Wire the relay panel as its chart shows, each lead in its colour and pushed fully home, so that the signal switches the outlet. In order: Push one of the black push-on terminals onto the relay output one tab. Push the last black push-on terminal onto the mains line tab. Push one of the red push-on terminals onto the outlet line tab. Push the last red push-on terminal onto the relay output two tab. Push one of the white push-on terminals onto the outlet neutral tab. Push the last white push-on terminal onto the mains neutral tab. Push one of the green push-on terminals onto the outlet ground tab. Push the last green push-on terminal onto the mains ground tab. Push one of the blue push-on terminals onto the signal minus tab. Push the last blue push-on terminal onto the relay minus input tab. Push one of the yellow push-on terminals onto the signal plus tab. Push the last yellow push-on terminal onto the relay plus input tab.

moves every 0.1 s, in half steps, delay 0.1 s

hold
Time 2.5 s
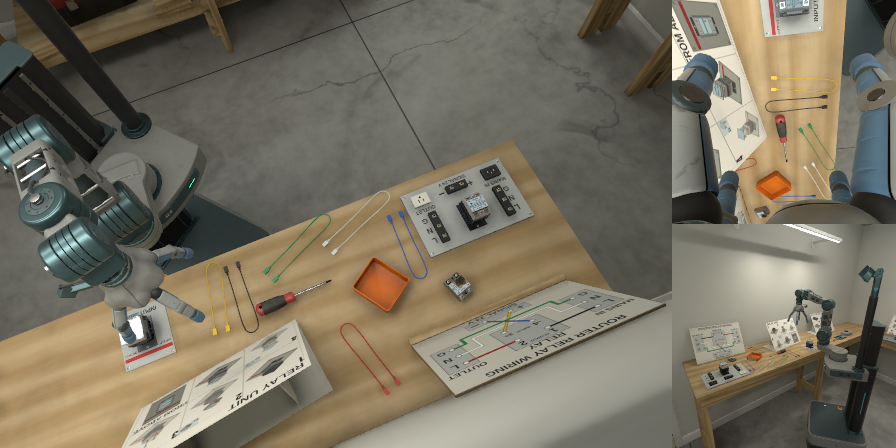C568 R398707300500600500548500587160t500407658i593500658m500593658r407500658e355662354

Ri503500499r497500499
Ri511500495r489500495
Ri518500490r482500490
Ri521500487r479500487
hold
Ri513500491r487500491
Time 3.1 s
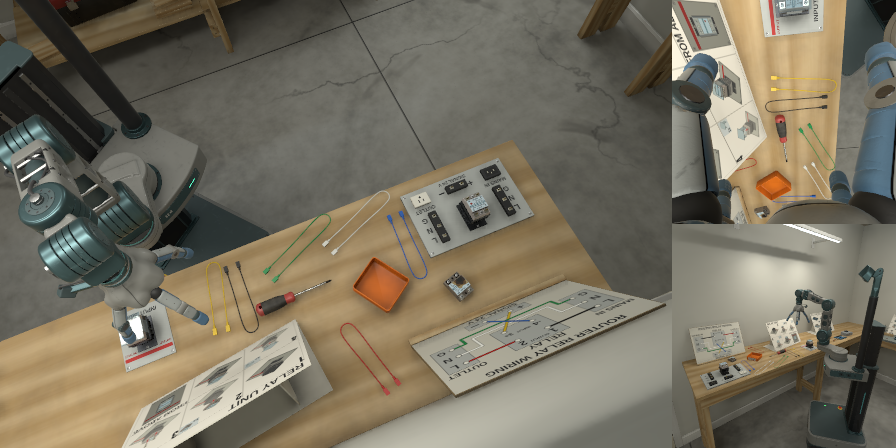C568 R398707300500600500548500587160t500407658i611500648m500593658r389500648e355662354

Ri508500494r492500494
Ri507500494r493500494
Rt500501500m500499500
R501502504496502498500t500512500m500488500
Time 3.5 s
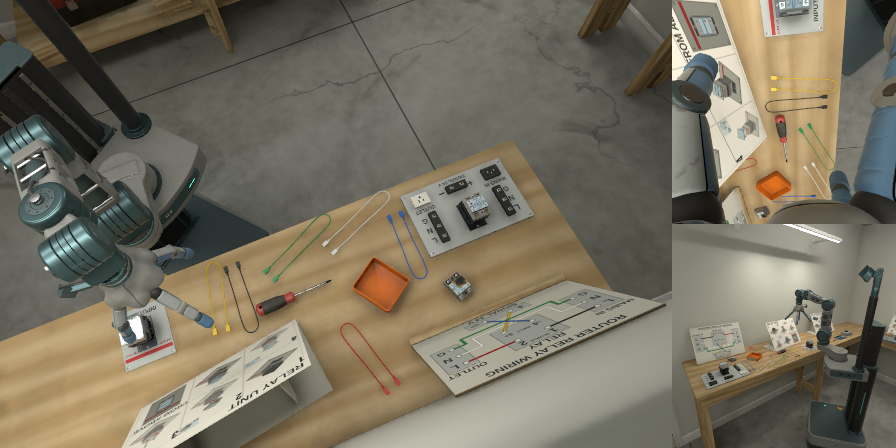C568 R398707300500600500548500587160t500407658i622500640m500593658r378500640e355662354

R503508510491506492500
R505514519483512485500t500511500i501500499m500489500r499500499
R508524529475518479500t500510499m500490499
R514532540474522477500t500511500m500489500e493526623
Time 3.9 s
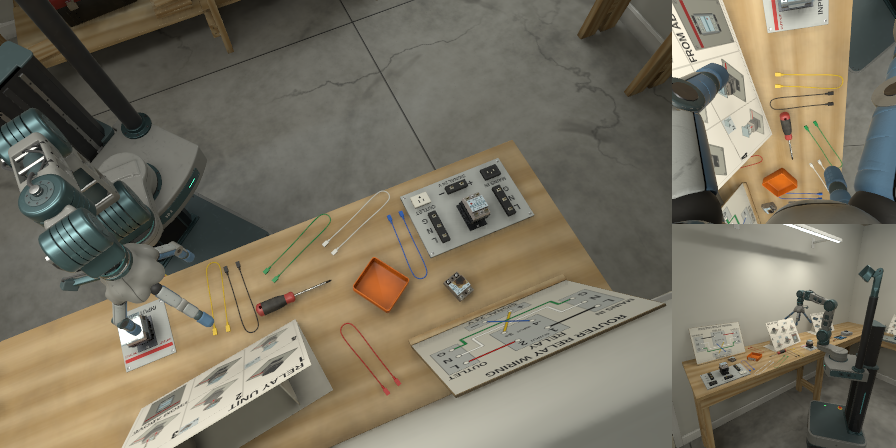C568 R399709302505600493553503585144t500419658i624500639m500582658r376500639e351662360

R519538549481526479500t500511500m500489500e493532610
R519540549491530482500t500512500m500489500e488530581
R517542548499530486500t500511500m500489500e484524554
R520544551503530490500t500511500m500489500e483520539
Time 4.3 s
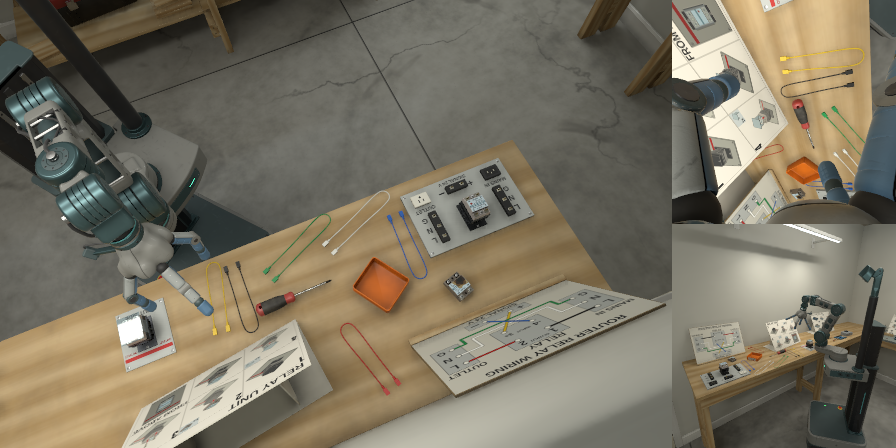C568 R403717311518596478568504573118t500432658i624500638m500570658r376500638e348668382

R521544552504532489500t500512500m500489500e483520534
R521544552504532489500t500512500m500489500e482520529
R519544549504530489500t500512499m500489499e483520526
R521544549507528492500t500512488m500488498e491514520
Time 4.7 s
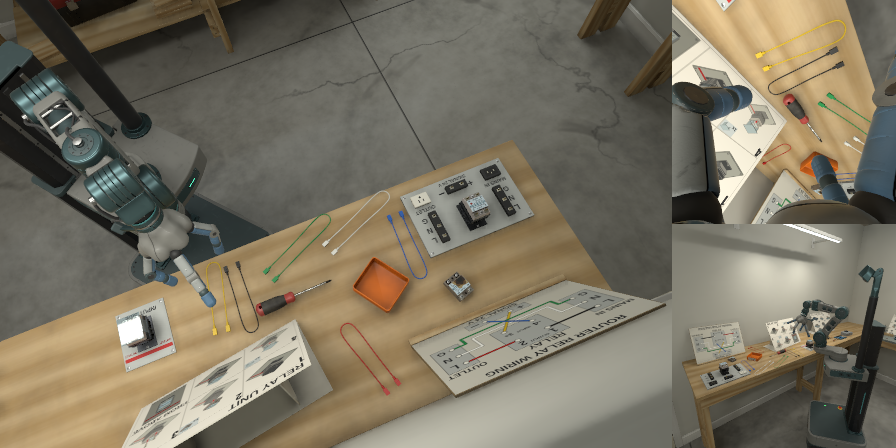C568 R407726322520595475584497555091t500447658i624500638m500557658r376500638e345672390

R521542549510530497500t500512480m500488490
R520540545515528506500t500513473m500488484
R520536541520526515500t500511480m500486472
R516528530521522519500t500511489m500488478
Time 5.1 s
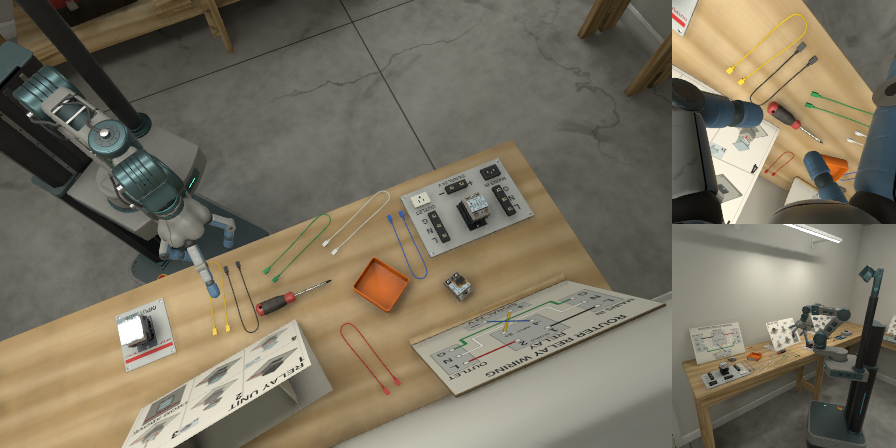C568 R411735332517596477593492535060t500463639i624500638m500542650r376500638e345673392

R512520521517516518500t500510497m500490485
R506512511512508511500t500513499m500491494
Rt500505500m500489498
R500500500t500505499m500488499
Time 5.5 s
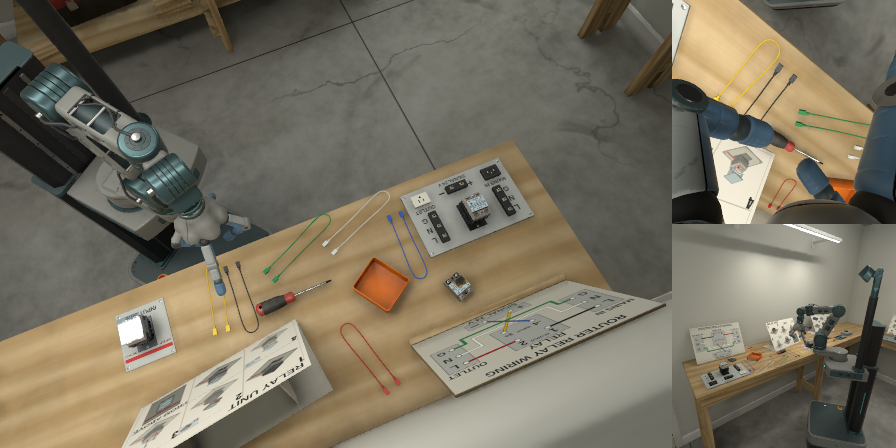C568 R414740337503599488597500523033t500477628i624500638m500529628r376500638e354667387

Rt500502499m500497498
Rt500507496i497500503m500494494r503500503
Rt500501499i499500500m500497498r501500500
R499500498t500503497i497500502m500492496r503500502
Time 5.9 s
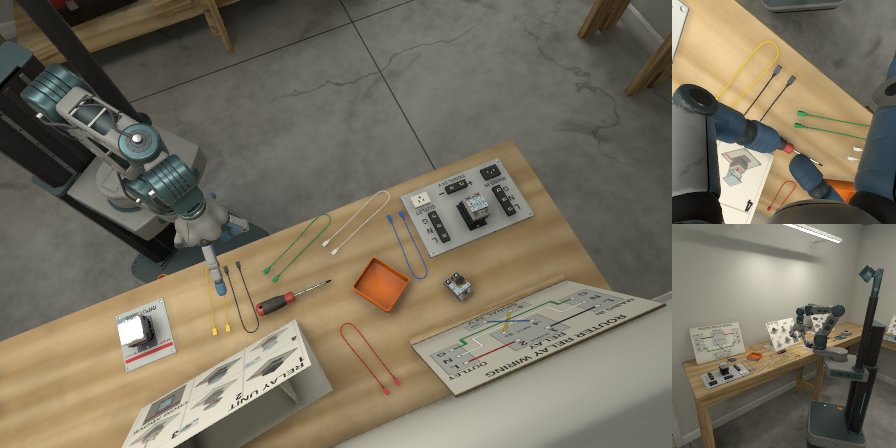C568 R414740337503599489597500523018t500483626i624500638m500520626r376500638e355667387

Rt500500501i501500499m500501502r499500499 B500500502
R499500498t500503499i498500502m500498499r502500502 B500500503
R499500498t500499502i501500499m500501503r499500499 B500500505
R498500497500502500500t500498502i502500498m500501503r498500498 B500500506
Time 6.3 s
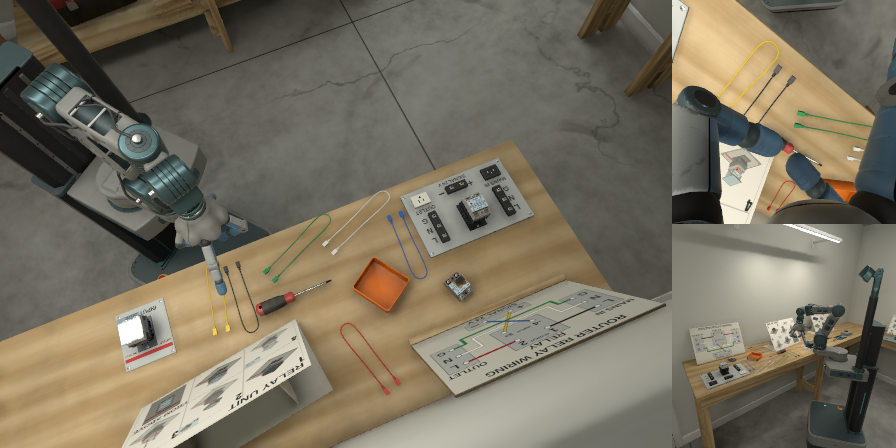C568 R414740337503599489597500523012t500485625i622500639m500516624r378500640e355667387

R496500495i502500498r498500498 B500500507
R495500494500502500500 B500500507
R494500492500502500500 B500500508
R493500491500504500500 B500500509
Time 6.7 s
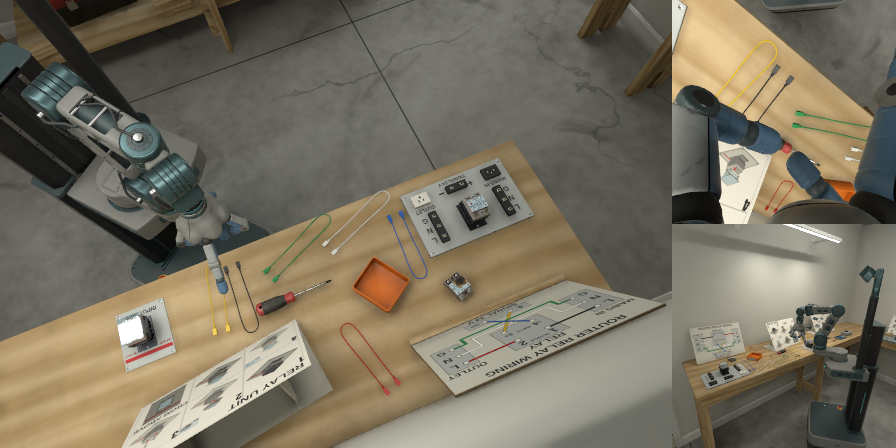C568 R414740338503599489597500524015t500483627i624500638m500517627r376500638e355667388

R493500488 B500500511
R493500488498504501500 B500500512
R492498486498504501500 B500500512
R490498487500504500500 B500500513
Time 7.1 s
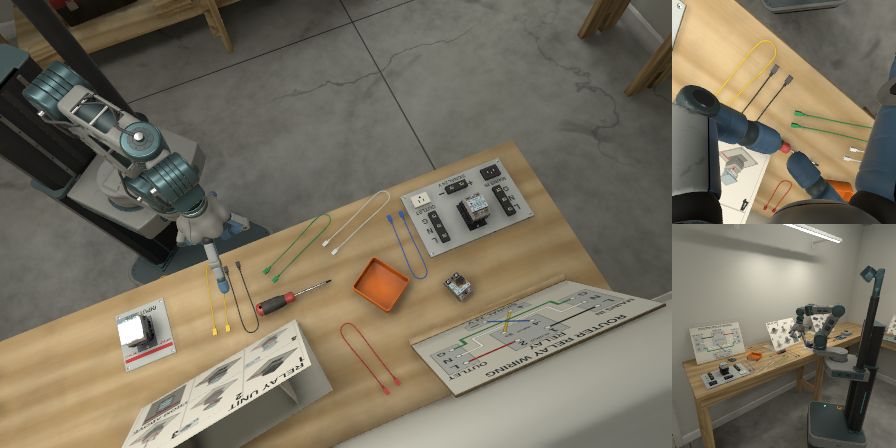C568 R414740338503599488597500524015t500483627i624500638m500517627r376500638e355667388

R488500484500506500500 B500500514
R488500482500506500500 B500500515
R488500482500506500500 B500500516
R487500480500506500500 B500500517
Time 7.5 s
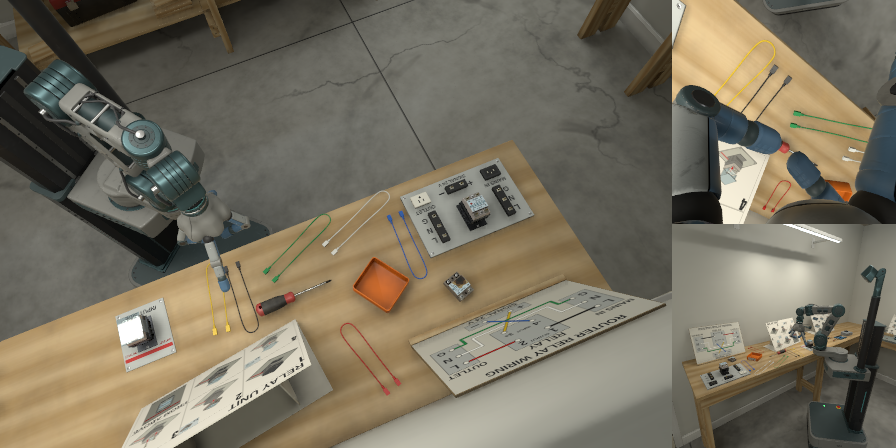C568 R415740339503599488597500525015t500483627i624500638m500517627r376500638e356667389

R487500480500506500500 B500500517
R485500478500508500500 B500500518
R484500477500508500500 B500500519
R484500477500508500500 B500500520
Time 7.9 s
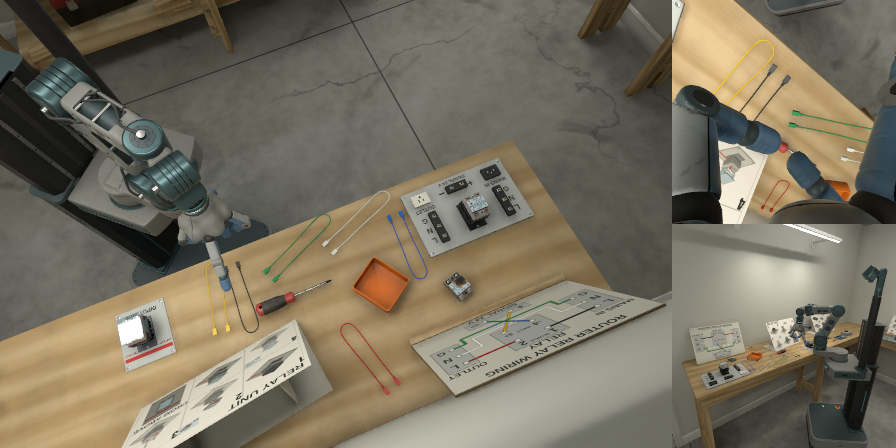C568 R415740339503599489597500525015t500483627i624500638m500517627r376500638e357667391

R483500475500508500500 B500500520
R482500474498508501500 B500500521
R482500474498508501500 B500500521
R482500474500510500500 B500500522
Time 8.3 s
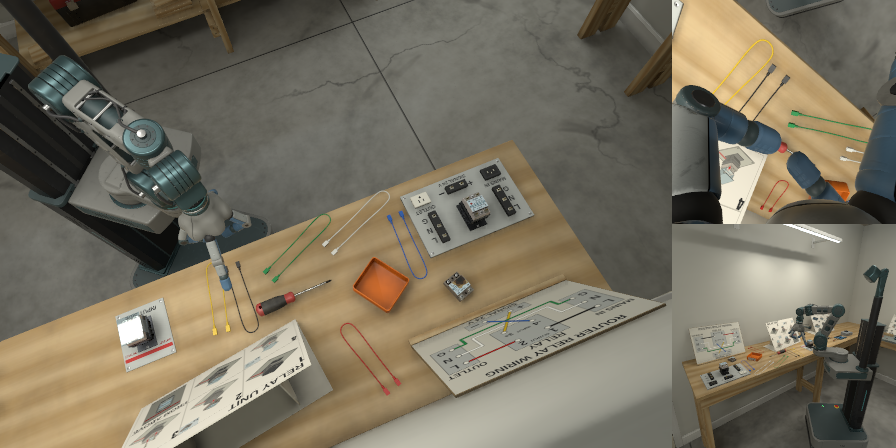C568 R415740340503599488597500526015t500483627i624500638m500517627r376500638e358667392

R480500472500510500500 B500500522
R480500472500510500500 B500500523
R480500472500510500500 B500500523
R479500471500510500500 B500500524
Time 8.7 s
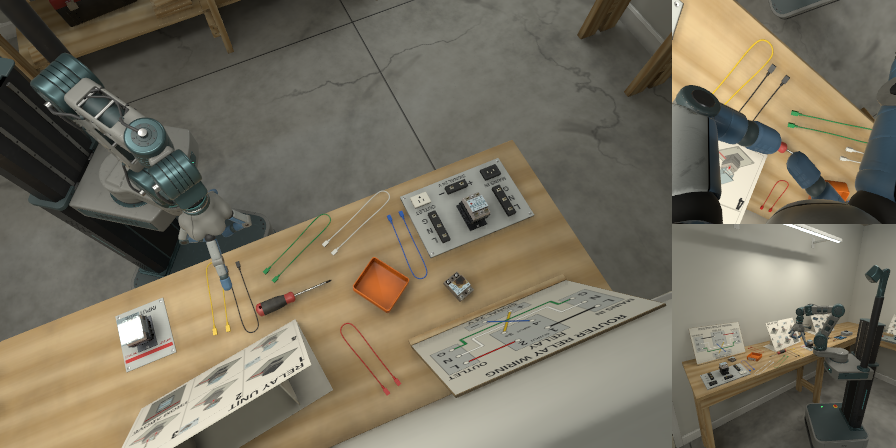C568 R415740340503599489597500526015t500483627i624500638m500517627r376500638e359666393

R478500469500510500500 B500500524
R478500469500510500500 B500500524
R478500469498510501500 B500500524
R478500469498510501500 B500500525
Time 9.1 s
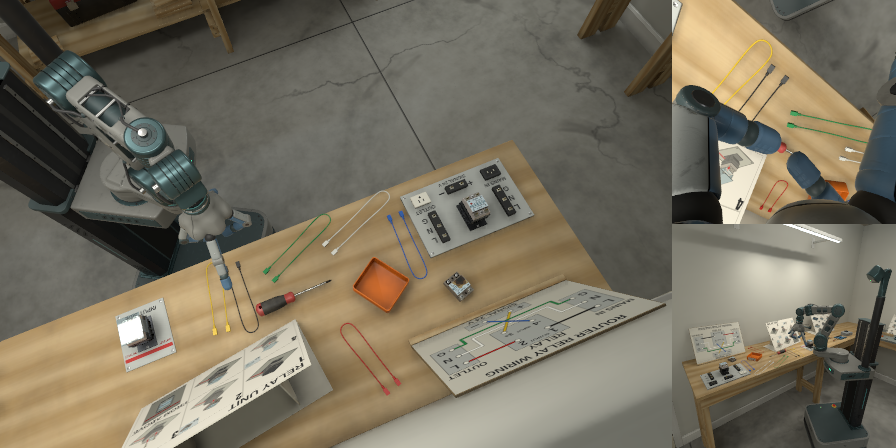C568 R415740340503599489597500526015t500483627i624500638m500517627r376500638e360666394

R478500469500510500500 B500500525
R478500469500510500500 B500500525
R478500466500510500500 B500500525
R478500466499510498500 B500500525
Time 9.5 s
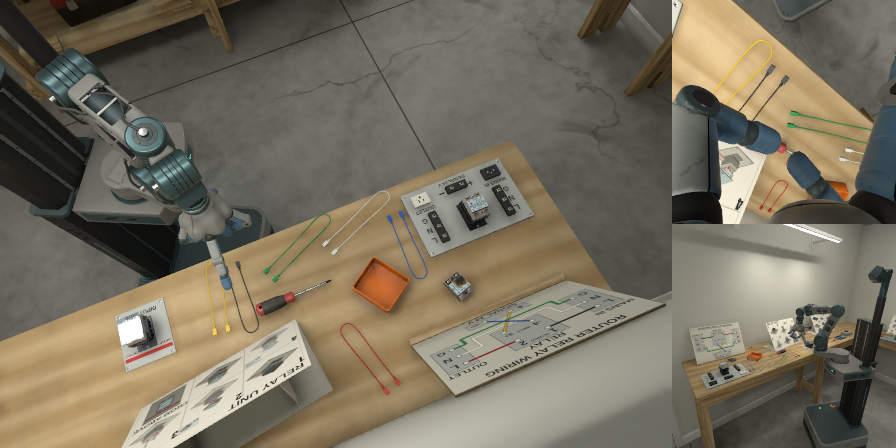C568 R415740340503599489597500526015t500483627i624500638m500517627r376500638e361666395

R477500467499512498500 B500500524
R477500467498512501500 B500500524
R478500469498510501500 B500500524
R479500468500510500500 B500500524
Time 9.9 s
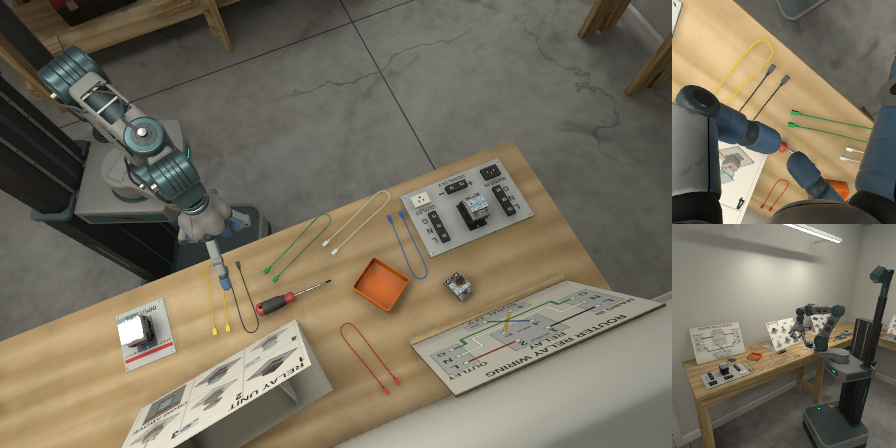C568 R415740340503599488597500526015t500483627i624500638m500517627r376500638e362666397

R478500469500510500500 B500500524
R478500469500510500500 B500500524
R478500469500510500500 B500500523
R478500469500510500500 B500500522
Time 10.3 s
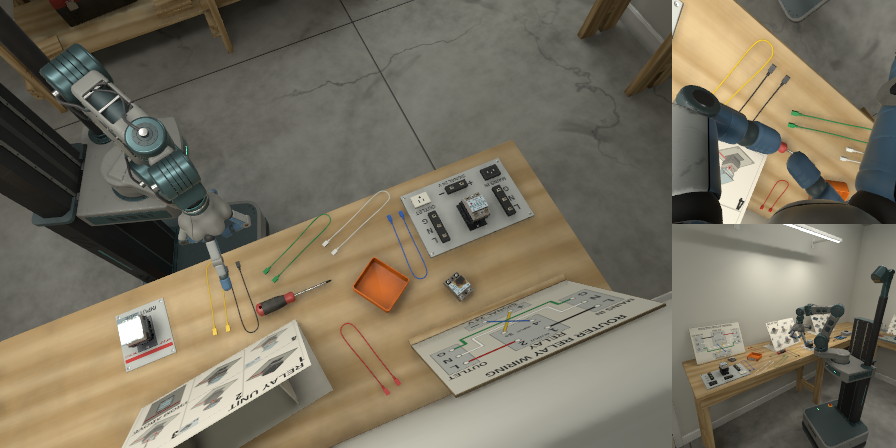C568 R415740340503599488597500526015t500483627i624500638m500517627r376500638e363665398

R478500469498510501500 B500500522
R480500472498510501500 B500500522
R480500472500510500500 B500500521
R480500472500510500500 B500500520
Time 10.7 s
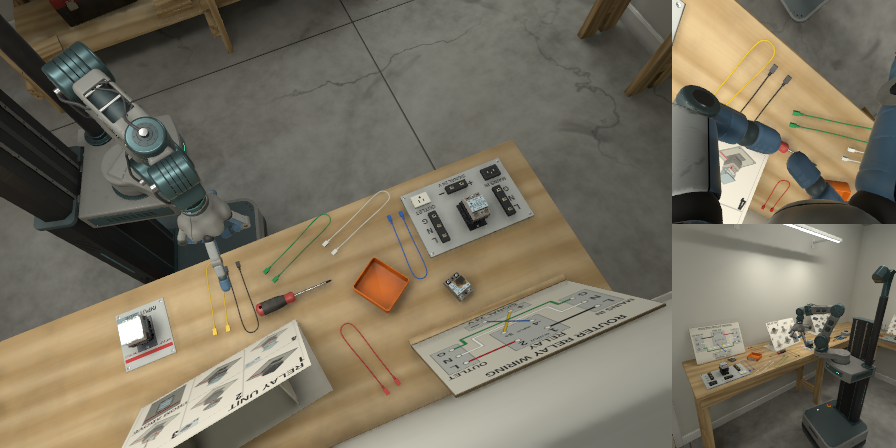C568 R415740339503599488597500525015t500483627i624500638m500517627r376500638e364665398

R480500472500510500500 B500500520
R482500474500508500500 B500500520
R482500474500508500500 B500500519
R482500474500508500500 B500500517
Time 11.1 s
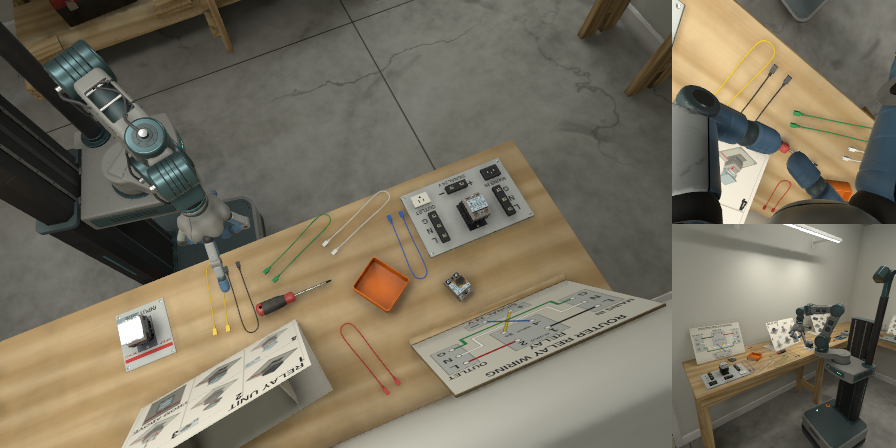C568 R415740339503599489597500525015t500483627i624500638m500517627r376500638e365665399

R483498475498508501500 B500500516
R484498477498508501500 B500500516
R485500478500508500500 B500500516
R485502481500506500500 B500500515
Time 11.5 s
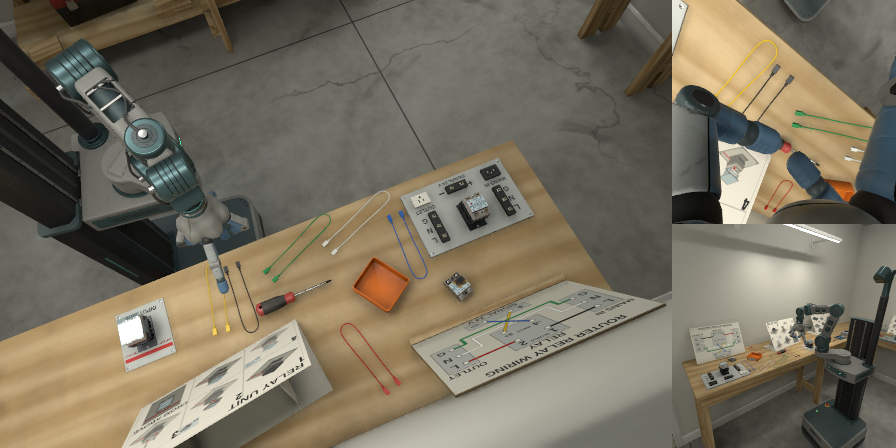C568 R414740338503599488597500524015t500483627i624500638m500517627r376500638e365664399

R485500481500506500500 B500500513
R485500481500508500500 B500500512
R488500482500506500500 B500500511
R489500483500506500500 B500500511
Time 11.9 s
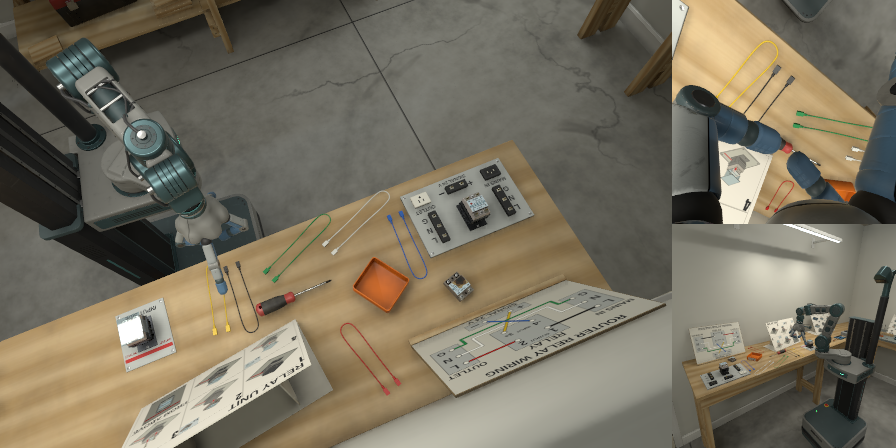C568 R414740337503599488597500523015t500483627i624500638m500517627r376500638e366664399

R489500486 B500500510
R490500487500504500500 B500500509
R493500488500504500500 B500500507
R493500488500504500500 B500500506
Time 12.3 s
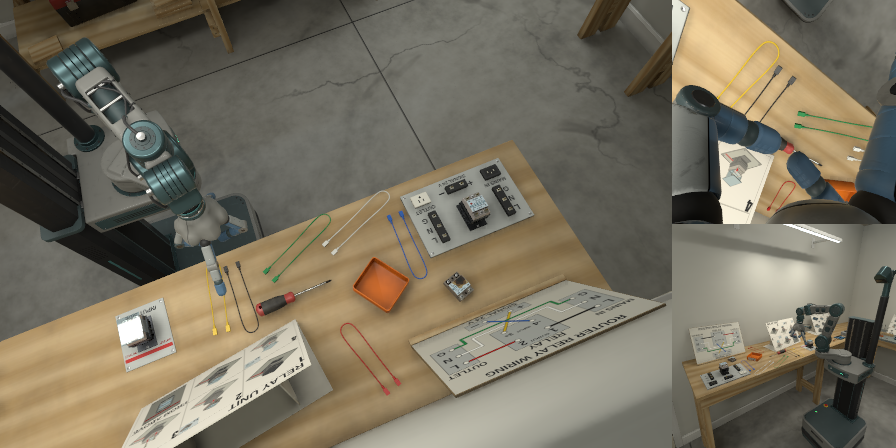C568 R413740337503599489597500523015t500483627i624500638m500517627r376500638e366664399

R491500489498504501500 B500500505
R494500492 B500500505
R496500495500502500500
R496500495 B500500502
